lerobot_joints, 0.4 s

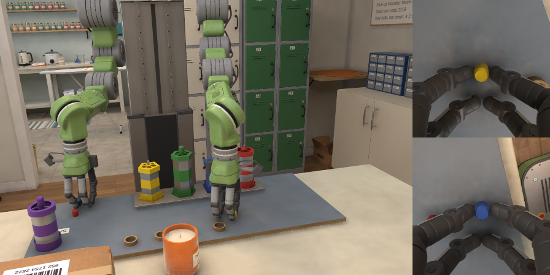R joints 13 -29 72 50 143 113 -34, 438 -281 887, 0 0 -100, -96 29 0, 13, tips 18 -13 147, 18 16 147, -18 8 147, -18 -8 147. L joints -12 28 30 28 148 103 -51, 611 83 887, 0 0 -100, 86 -52 0, 13, tips 19 14 146, 18 -15 146, -18 -7 147, -18 10 146. Torso joints 822. Base. Camera 1380 -141 1335, -93 21 -30, 23 97 -3
{"right_j1.pos": 13.2, "right_j2.pos": -29.0, "right_j3.pos": 71.8, "right_j4.pos": 49.7, "right_j5.pos": 143.0, "right_j6.pos": 113.0, "right_j7.pos": -33.7, "right_grip.pos": 10, "right_thumb_x.pos": 18.2, "right_thumb_y.pos": -13.2, "right_thumb_z.pos": 146.6, "right_index_x.pos": 18.4, "right_index_y.pos": 15.8, "right_index_z.pos": 146.5, "right_middle_x.pos": -18.4, "right_middle_y.pos": 7.6, "right_middle_z.pos": 146.9, "right_ring_x.pos": -18.4, "right_ring_y.pos": -7.7, "right_ring_z.pos": 146.7, "left_j1.pos": -12.2, "left_j2.pos": 28.1, "left_j3.pos": 29.6, "left_j4.pos": 27.6, "left_j5.pos": 147.8, "left_j6.pos": 103.2, "left_j7.pos": -51.3, "left_grip.pos": 10, "left_thumb_x.pos": 18.5, "left_thumb_y.pos": 14.2, "left_thumb_z.pos": 146.3, "left_index_x.pos": 18.4, "left_index_y.pos": -15.0, "left_index_z.pos": 146.3, "left_middle_x.pos": -18.4, "left_middle_y.pos": -7.4, "left_middle_z.pos": 146.7, "left_ring_x.pos": -18.4, "left_ring_y.pos": 10.0, "left_ring_z.pos": 146.3, "t1.pos": 821.8, "forward.pos": 0.0, "left.pos": 0.0, "turn_left.pos": 0.0}

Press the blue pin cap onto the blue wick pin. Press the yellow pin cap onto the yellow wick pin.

{"right_j1.pos": 10.8, "right_j2.pos": -32.0, "right_j3.pos": 77.4, "right_j4.pos": 51.7, "right_j5.pos": 139.4, "right_j6.pos": 119.8, "right_j7.pos": -34.4, "right_grip.pos": 0, "right_thumb_x.pos": 18.2, "right_thumb_y.pos": -1.5, "right_thumb_z.pos": 141.5, "right_index_x.pos": 18.4, "right_index_y.pos": -0.6, "right_index_z.pos": 140.3, "right_middle_x.pos": -18.4, "right_middle_y.pos": -7.5, "right_middle_z.pos": 139.2, "right_ring_x.pos": -18.4, "right_ring_y.pos": 6.2, "right_ring_z.pos": 139.1, "left_j1.pos": -9.9, "left_j2.pos": 20.1, "left_j3.pos": 41.4, "left_j4.pos": 31.0, "left_j5.pos": 142.9, "left_j6.pos": 113.1, "left_j7.pos": -59.0, "left_grip.pos": 7, "left_thumb_x.pos": 18.5, "left_thumb_y.pos": 12.2, "left_thumb_z.pos": 145.3, "left_index_x.pos": 18.4, "left_index_y.pos": -12.0, "left_index_z.pos": 145.3, "left_middle_x.pos": -18.4, "left_middle_y.pos": -1.7, "left_middle_z.pos": 145.1, "left_ring_x.pos": -18.4, "left_ring_y.pos": 5.6, "left_ring_z.pos": 144.7, "t1.pos": 821.8, "forward.pos": 0.0, "left.pos": 0.0, "turn_left.pos": 0.0}
